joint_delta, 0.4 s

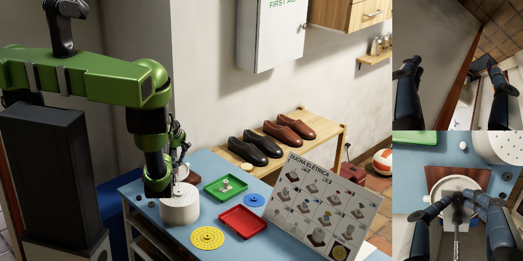R joints -19 15 92 -24 -76 -141, 594 -89 1002, -1 1 -100, -94 35 1, 21, tips 0 -20 145, 12 18 146, -12 19 147. L joints 41 36 77 -30 -114 -46, 532 686 1112, 33 34 -88, -94 6 -33, 126, tips 0 75 145, 12 -74 147, -12 -74 147. Torso joints 772. Base. Camera -994 -765 2129, 82 30 -49, 34 -94 -2

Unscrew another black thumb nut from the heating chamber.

R472592364334214987497t500502501i500498501m500497500 L500500501500499500500 B500500500
